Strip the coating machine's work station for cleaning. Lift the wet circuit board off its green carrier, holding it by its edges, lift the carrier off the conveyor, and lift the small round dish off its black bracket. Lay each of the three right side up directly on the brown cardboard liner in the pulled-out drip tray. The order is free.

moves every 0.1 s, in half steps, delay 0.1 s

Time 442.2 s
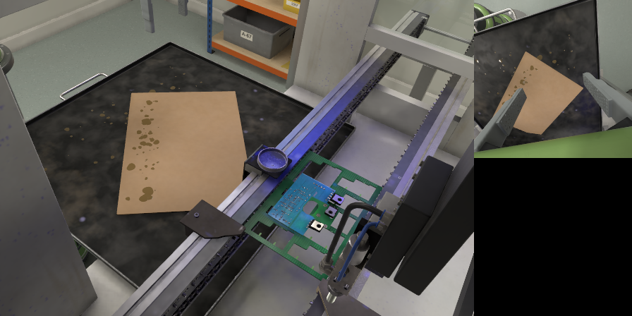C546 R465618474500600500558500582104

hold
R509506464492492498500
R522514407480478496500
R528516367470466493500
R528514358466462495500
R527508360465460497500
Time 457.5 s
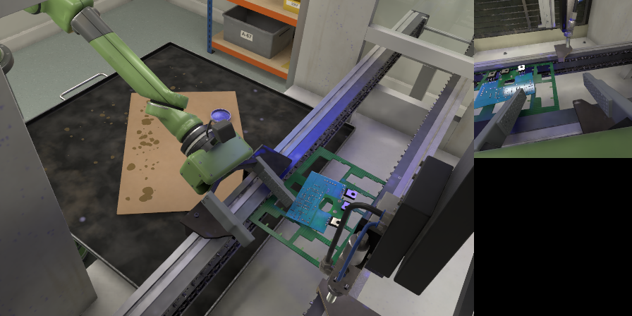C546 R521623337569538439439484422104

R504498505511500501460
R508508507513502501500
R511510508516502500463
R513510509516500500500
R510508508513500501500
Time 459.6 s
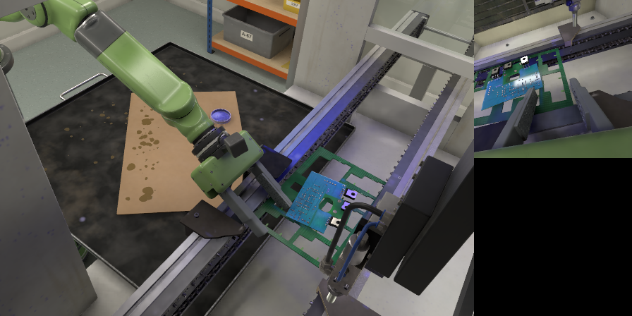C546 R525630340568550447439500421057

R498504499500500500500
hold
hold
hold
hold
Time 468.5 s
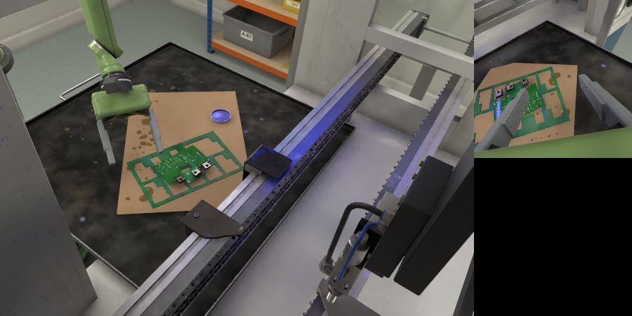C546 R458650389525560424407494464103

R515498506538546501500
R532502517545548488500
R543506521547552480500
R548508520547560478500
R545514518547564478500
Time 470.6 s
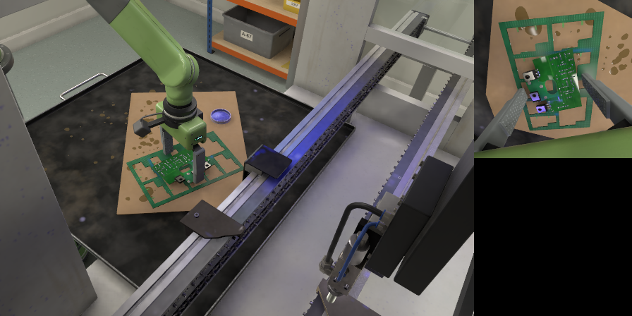C546 R480664399500600500432500574098

R500508500
hold
R500502500500500500490
R500502500500500500490
R500502500500500500490
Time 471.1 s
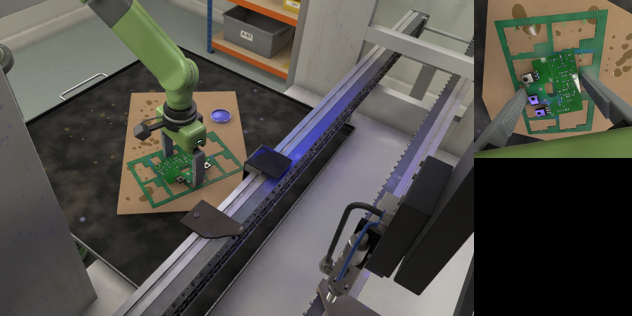C546 R480665399500600500432500574092

R500502500500500500493
hold
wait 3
R501492498
R500484500
R501468503
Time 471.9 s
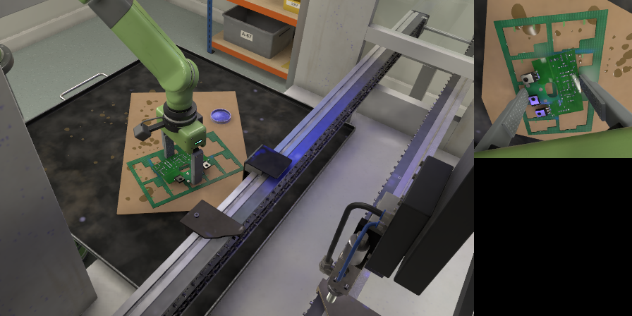C546 R480664399500600500432500574089

R498460508
R492464523
R484478541
R480486562
R473492574
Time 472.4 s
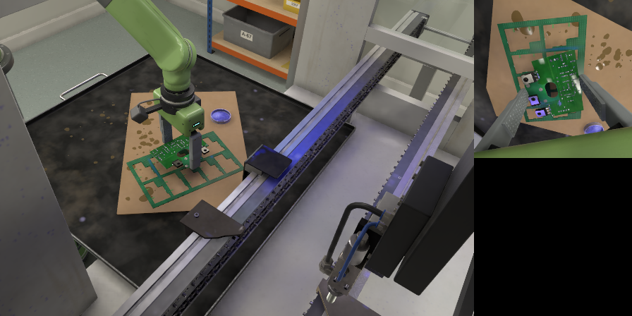C546 R478657405500600500432500574089

R471496582
R471498582
R471500582
R472502580
R472508576
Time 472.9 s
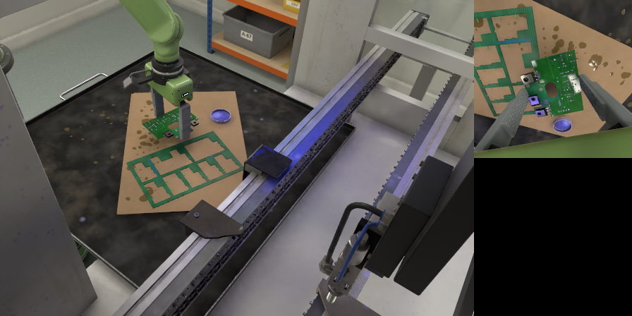C546 R470656427500600499432500574089

R475514566
R484528546
R490540526
R494536511
R498524504
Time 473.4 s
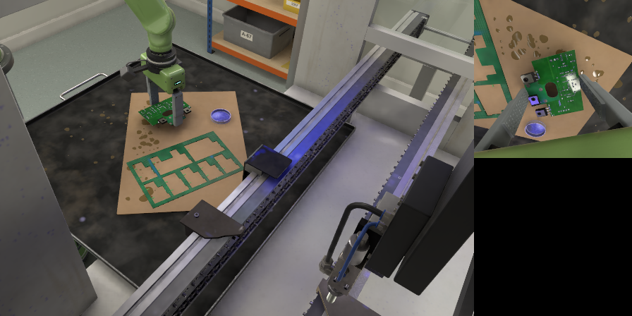C546 R465663440499600500432500574089

R502514501
R502508501500500500511
hold
R501496498
hold
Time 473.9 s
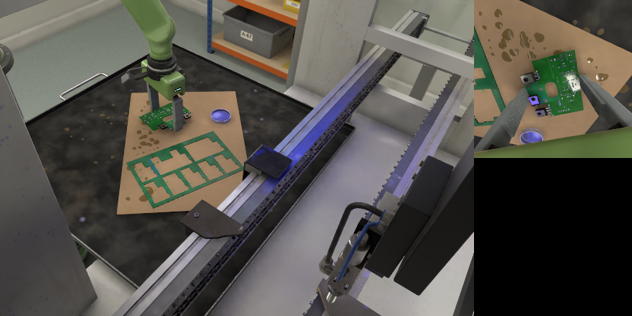C546 R466665440500600500432500574096

hold
hold
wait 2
R497474501
R496448500
R497432501
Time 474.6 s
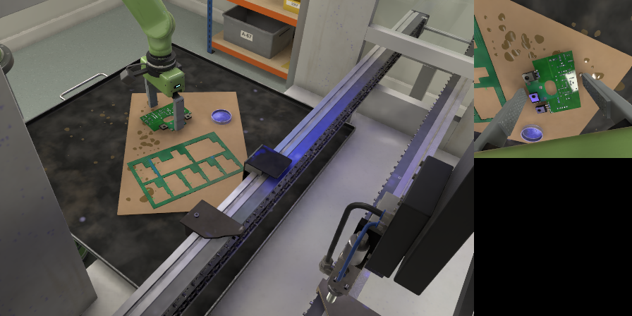C546 R465659440500600500432500574100

R500428500500500500500
R502418501
R503416499
R503446499
hold
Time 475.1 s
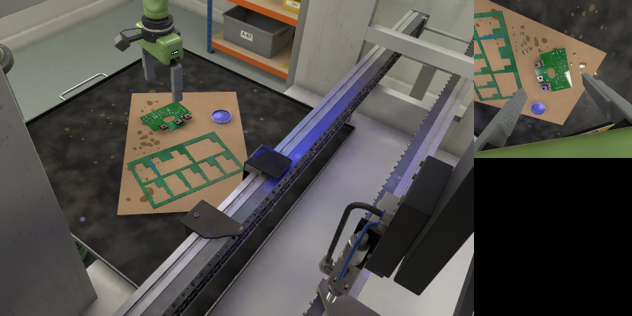C546 R465640440500600500433500574100

R500500500
hold
hold
hold
hold
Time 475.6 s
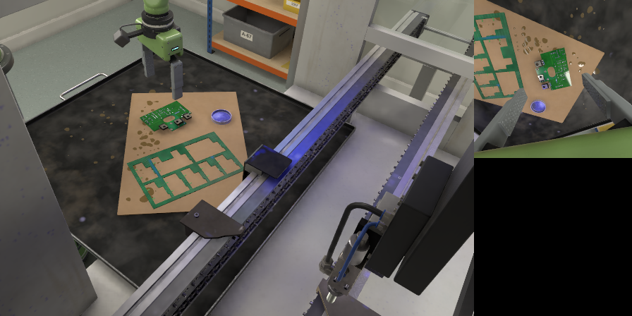C546 R465640440500600500432500574100

hold
hold
hold
hold
hold
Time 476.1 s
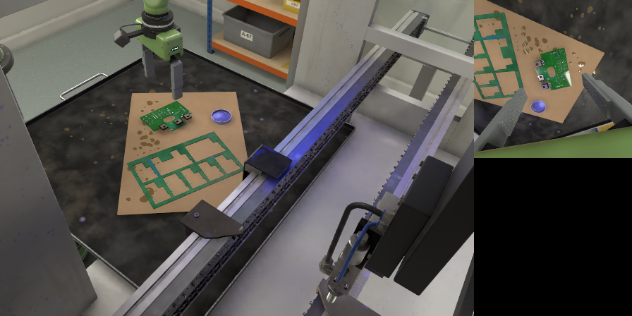C546 R465640440500600500432500574100

done
